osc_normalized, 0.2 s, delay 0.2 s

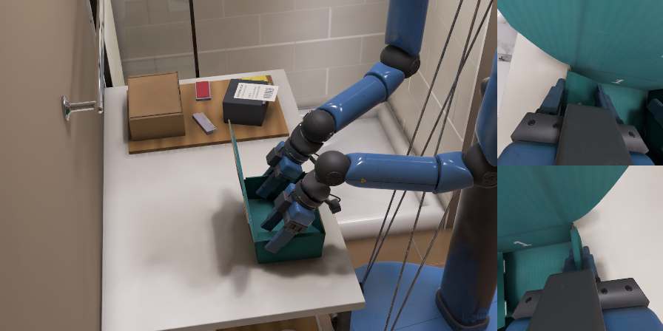R 487 -86 883, 59 -11 -80, -17 -98 0, 12. L 527 97 910, 59 -10 -81, -18 -98 -1, 59. Base. Camera 867 1162 2057, -20 -74 -64, -96 29 -3

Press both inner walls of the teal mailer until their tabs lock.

[0.000, 0.000, 0.000, 0.000, 0.000, 0.000, 1.00, -0.017, 0.048, -0.058, -0.008, -0.004, -0.007, -0.10, 0.000, 0.000, 0.000]
